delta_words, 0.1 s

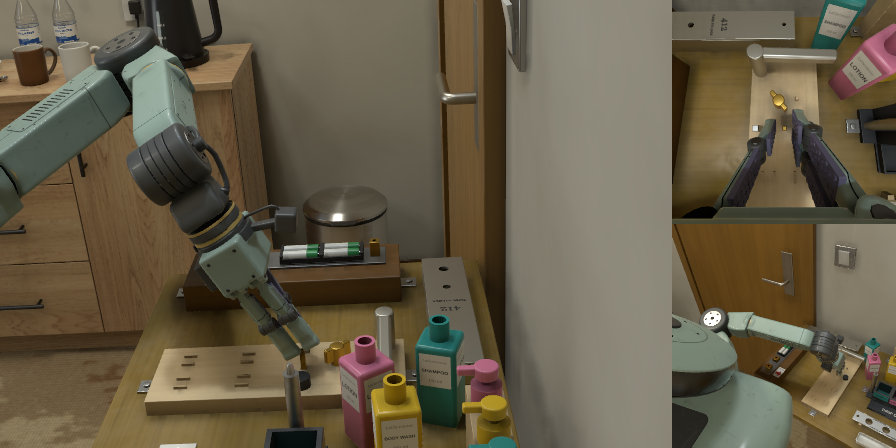R -87 541 898, 47 88 -2, -5 0 -100, 20. Base. Camera 610, -3 41 91, 100 8 0

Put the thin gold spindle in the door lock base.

R right 4 down 14
